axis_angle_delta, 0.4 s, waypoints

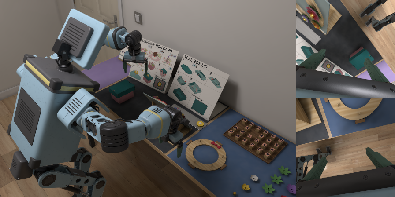R 319 -543 940, -1 0 -100, 0 -100 0, 110. L 485 -98 1091, 0 0 -100, -58 82 0, 110. Base. Camera -304 -1137 1917, 51 60 -62, 75 -66 -3

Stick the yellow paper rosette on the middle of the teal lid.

right position: 0.0 -0.1 -0.1; rotation: 0.99 0.11 -0.03 0.1
left position: 0.0 -0.1 0.0; rotation: 0.98 0.16 0.08 0.1
base: 2.3 -4.6 0.0
